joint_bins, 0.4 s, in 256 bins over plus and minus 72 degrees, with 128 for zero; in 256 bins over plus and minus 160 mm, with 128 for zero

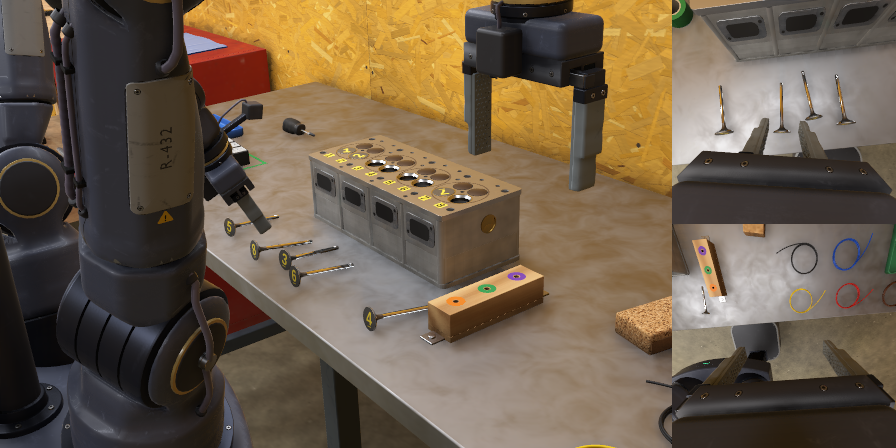R joints -25 1 -26 88 -20 91 -1, 376 -321 1170, 0 0 -100, 0 -100 0, 110. L joints -4 12 -15 137 -81 9 52, 391 258 921, 46 -2 -89, -18 -98 -7, 42. Torso joints 520. Camera -115 -812 1416, 47 78 -40, 84 -54 -7

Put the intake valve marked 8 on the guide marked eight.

128 128 128 128 128 128 128 255 160 127 154 132 59 127 199 98 128
